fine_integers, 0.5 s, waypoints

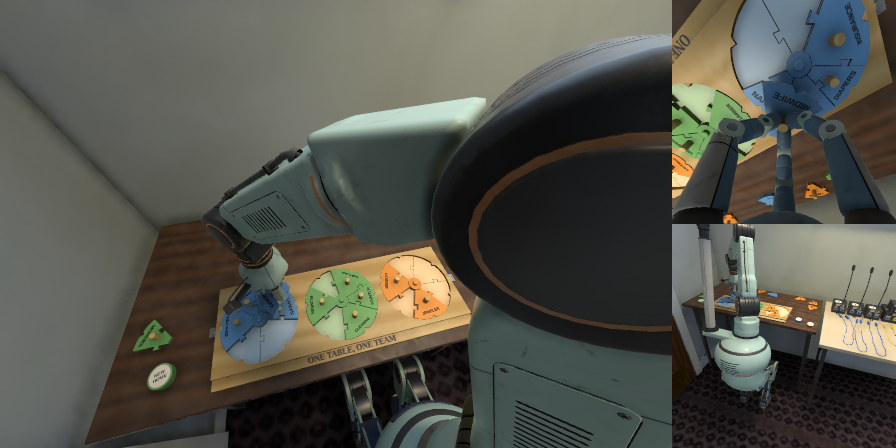R 316 285 864, 0 0 -100, 91 42 0, 7, tips 0 -12 146, 9 5 146, -10 6 146. Base. Head -13 50. Camera 65 193 1367, 63 -14 -76, -22 -98 0
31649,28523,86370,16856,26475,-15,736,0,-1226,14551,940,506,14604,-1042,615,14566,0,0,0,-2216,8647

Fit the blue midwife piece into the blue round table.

24262,35180,86354,9988,29770,52,0,0,187,13742,-860,-597,13301,759,-383,13365,0,27,0,-2216,8647
